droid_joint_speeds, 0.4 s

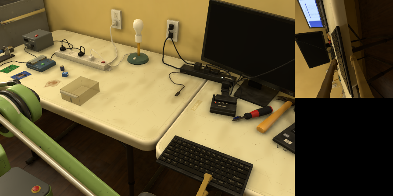R joints 89 69 115 72 93 0, 306 -965 15, 95 7 -32, -32 -1 -95, 45. Torso joints 23. Camera -287 -1095 751, 71 42 -56, 51 -86 0

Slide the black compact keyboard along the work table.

[-0.17, -0.46, -0.07, -0.97, -0.22, 0.13, 0.45, 0.000]
